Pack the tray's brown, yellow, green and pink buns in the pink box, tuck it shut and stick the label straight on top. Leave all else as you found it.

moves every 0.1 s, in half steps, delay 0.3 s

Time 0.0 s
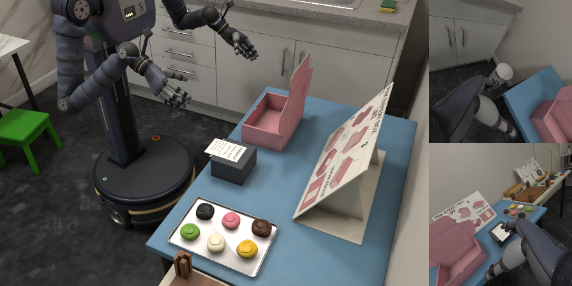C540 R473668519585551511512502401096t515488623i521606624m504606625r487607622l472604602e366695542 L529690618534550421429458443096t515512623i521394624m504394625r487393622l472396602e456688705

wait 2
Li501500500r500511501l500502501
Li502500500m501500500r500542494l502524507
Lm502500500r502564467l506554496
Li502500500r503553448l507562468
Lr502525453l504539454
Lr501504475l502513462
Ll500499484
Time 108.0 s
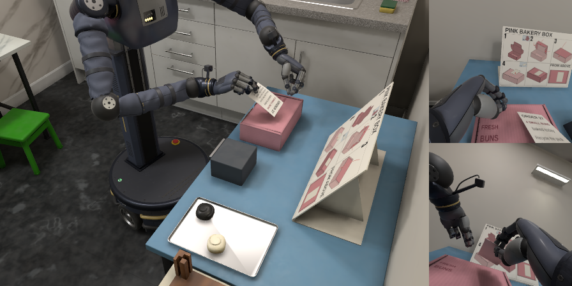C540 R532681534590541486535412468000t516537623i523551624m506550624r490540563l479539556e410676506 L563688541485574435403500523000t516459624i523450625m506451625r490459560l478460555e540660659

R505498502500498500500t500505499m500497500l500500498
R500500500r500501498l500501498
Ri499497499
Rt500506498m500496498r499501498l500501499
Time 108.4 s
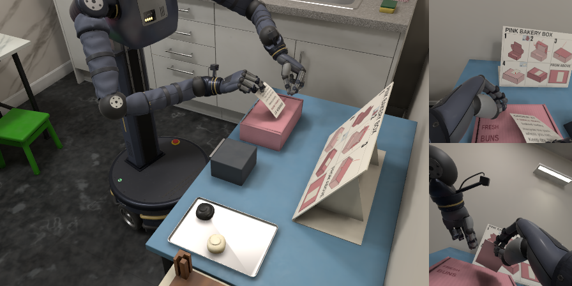C540 R536681536590541486535412468000t516537623i523550624m506549624r491540559l479540554e415677509 L564688541484574435403500523000t516459624i523450625m506451625r490459560l478460555e540660659

Ri499496499r499501499l500501499
hold
R499498502t501507498r500502499
L500500500
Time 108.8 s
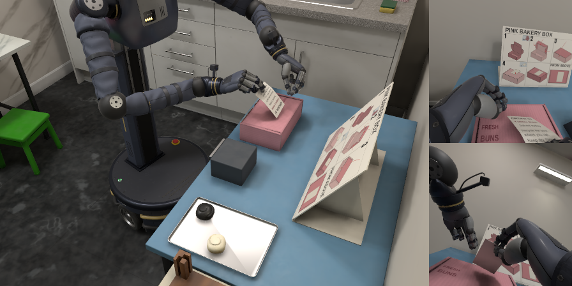C540 R536681536590541487536412468000t516537623i523550624m506548625r490541557l479541552e415676509 L564688541484574435403500523000t516459624i523450625m506451625r490459560l478460555e540660659

hold
hold
R503502497495500502500
R510506493490500502500
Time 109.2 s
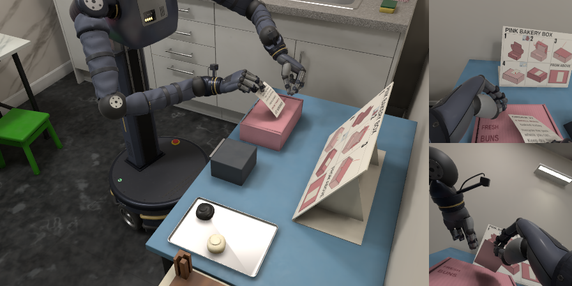C540 R536681536590541487536412468000t516537623i523549625m507548624r490543556l478542551e415676509 L564688541484574435403500523000t516459624i523450625m506451625r490459560l478460555e540660659

R517512490485500504500
R522518490482500505500
R514524493488500503500 L498502495
R503528497493498501500 L495504487
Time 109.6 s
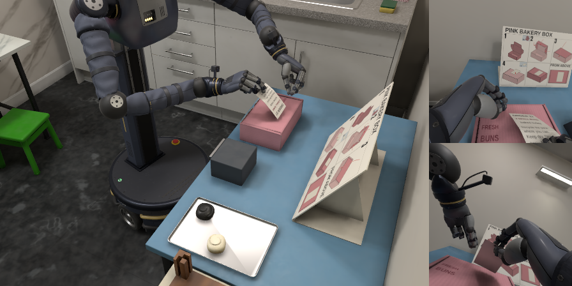C540 R537682535590542484537411473000t516537623i523549625m507548624r490543556l478542551e416676508 L564688541485574435403500523000t516459624i523450625m506451625r490459560l478460555e540660659

R497530503e501502503 L489506475
R492530503 L484510467500498500500
R492528503 L482512462
R489526506 L481512463
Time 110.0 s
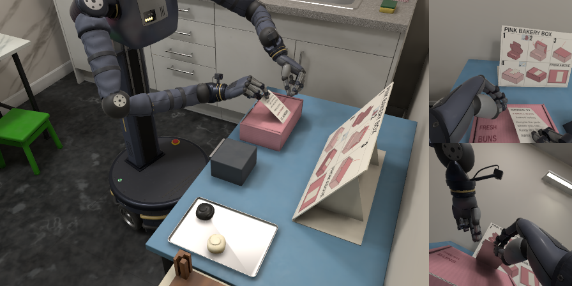C540 R540687534589542481539410481000t516537623i523549625m507548624r490543556l478542551e418676509 L563688539485574435403500523000t516459624i523450625m506451625r490459560l478460555e540661658

R486524507 L488508473e499504473
R486522507 L492504483
R488522508 L496502494
R488520508
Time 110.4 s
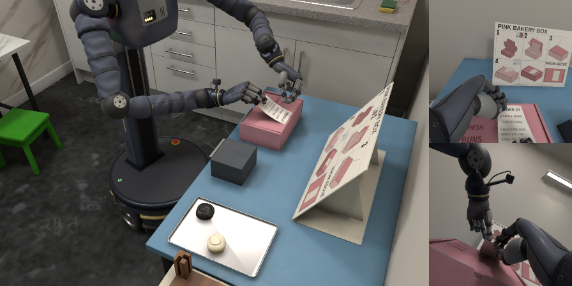C540 R538693535589542482539410481000t516537623i523549625m507548624r490543556l478542551e417677510 L559691531485574435403500522000t516459624i523450625m506451625r490459560l478460555e538664650

R491514505
R495508502
hold
R497502501
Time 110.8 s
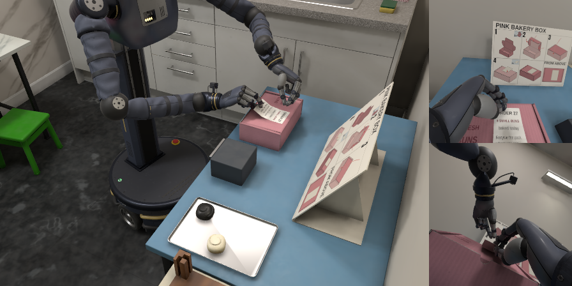C540 R535698536589542482539410481000t516537623i523549625m507548624r490543556l478542551e415679512 L559691530485574435403500522000t516459624i523450625m506451625r490459560l478460555e538664648

hold
hold
Rt502507498i499496499m499496498 L497502497
L495508491
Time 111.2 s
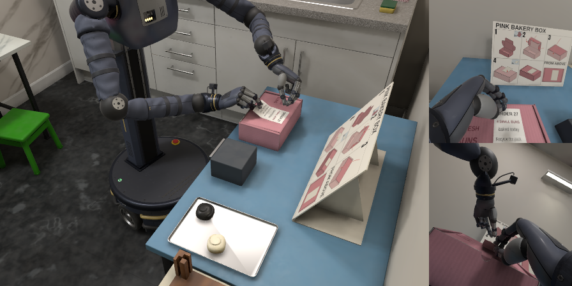C540 R535698536589542482539410481000t516537623i523549625m507548624r490543556l478542551e415680512 L558691530485574435403500522000t516459624i523450625m506451625r490459560l478460555e538664648

L490516487
L486524483500502500500
L486526481
L489526484
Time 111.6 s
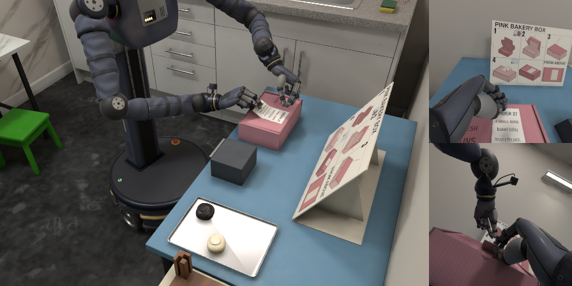C540 R534698537589542482539410481000t516536623i523549625m506548624r490543556l478542551e414680512 L558693529485574435403500522000t516459624i523450625m506451625r490459560l478460555e538665647

L493522490
L497518497
L498512499
L499512502
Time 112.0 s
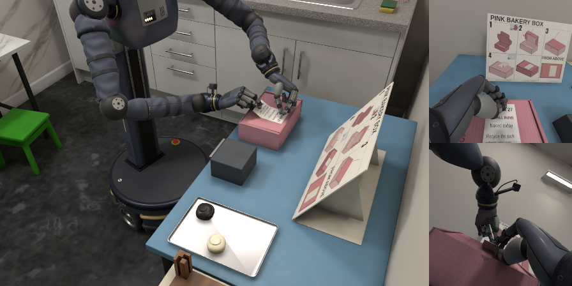C540 R534698536589542482539410481000t516536623i523548625m506548624r490543556l478542551e414680512 L555698525484574435403500523000t516459624i523450625m506451625r490459560l478460555e536668644

hold
L499508502
L499498502
L497486503
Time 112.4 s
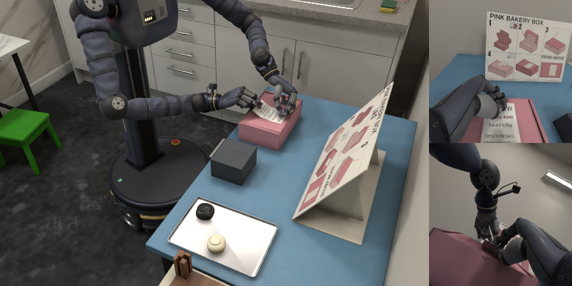C540 R534698537589542482539410481000t516536623i523548625m506548624r490543556l478542551e414680512 L555699525485574434403500523000t516459624i523450625m506452624r490459560l478460555e535669643

L486486511
L479494519
L484512517e498502514
L493520506
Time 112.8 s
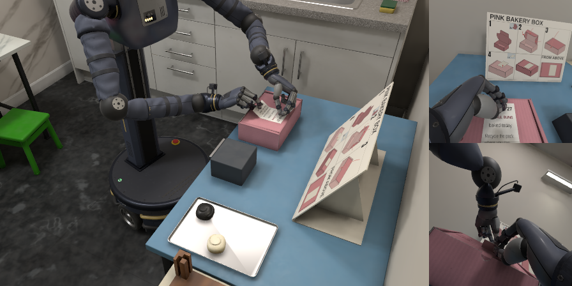C540 R535699536589542482539410481000t516536623i523549625m506548624r490543556l478542551e414680512 L554698525485574435403500523000t516459624i523450625m506451625r490459560l478460555e535669643

L498518499
L498508499
L497496501
L496486505
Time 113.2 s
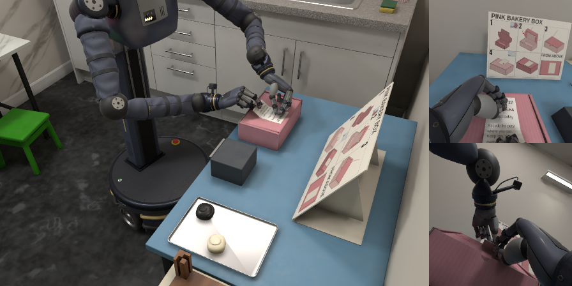C540 R534698537589542482539410481000t516536623i523549625m506548624r490543556l478542551e414680512 L552700528485574434403500523000t516459624i523450625m506452624r490459560l478460555e534669646

L488484517
R500498500t502508498i499495498m500497499 L483494530
L486512522
L494522508
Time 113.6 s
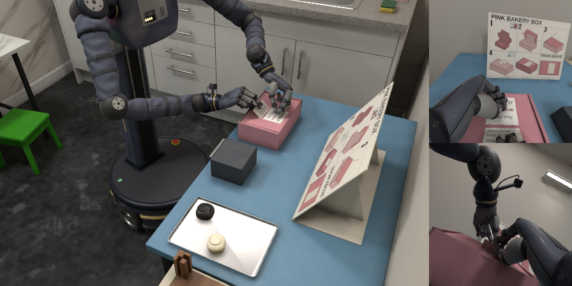C540 R535699537589542482539410481000t516536623i523549625m506548624r490543556l478542551e414680512 L551698529485574435403500523000t516459624i523450625m506451625r490459560l478460555e535669646

L498518499
hold
L497496501
Rt501509498i498494498m499496499 L496484505
